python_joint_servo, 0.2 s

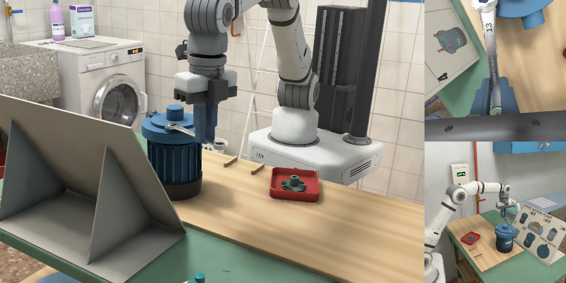R joints -19 35 66 0 79 -64, 659 205 197, 0 0 -100, -99 12 0, 12. Torso joints 422. Base. Camera 1234 792 493, -67 -66 -35, -71 71 3
arm.servo_j([-0.332, 0.617, 1.151, -0.003, 1.371, -1.118])
arm.gripper.move(0.012)
torso.move(0.422)
base.move(0.000, 0.000, 0.000)

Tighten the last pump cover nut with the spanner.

arm.servo_j([-0.351, 0.624, 1.128, -0.001, 1.392, -1.095])
arm.gripper.move(0.000)
